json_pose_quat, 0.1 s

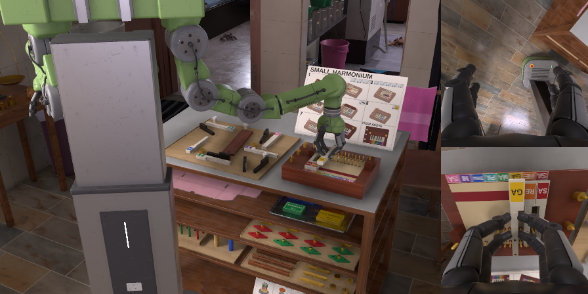R 206 -676 887, 0 0 -100, 54 84 0, 7, tips 18 -11 146, 18 12 145, -18 12 146, -18 -11 146. L 398 348 1011, 0 0 -100, 0 -100 0, 126, tips 18 74 147, 18 -74 147, -18 -74 147, -18 74 147. Base. Camera -1350 -281 1715, 89 0 -45, -2 -100 -4
{"right": {"position": [0.206, -0.676, 0.887], "rotation": [0.000, 0.282, 0.959, 0.001], "gripper": 0.007, "thumb": [0.018, -0.011, 0.146], "index": [0.018, 0.012, 0.145], "middle": [-0.018, 0.012, 0.146], "ring": [-0.018, -0.011, 0.146]}, "left": {"position": [0.398, 0.348, 1.011], "rotation": [0.001, -1.000, 0.000, 0.001], "gripper": 0.126, "thumb": [0.018, 0.074, 0.147], "index": [0.018, -0.074, 0.147], "middle": [-0.018, -0.074, 0.147], "ring": [-0.018, 0.074, 0.147]}, "base": [0.000, 0.000, 0.000]}

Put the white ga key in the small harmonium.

{"right": {"position": [0.207, -0.677, 0.884], "rotation": [0.000, 0.282, 0.959, 0.000], "gripper": 0.000, "thumb": [0.018, 0.000, 0.141], "index": [0.018, -0.004, 0.138], "middle": [-0.018, -0.006, 0.138], "ring": [-0.018, 0.007, 0.138]}, "left": {"rotation": [0.001, -1.000, 0.000, 0.000]}}
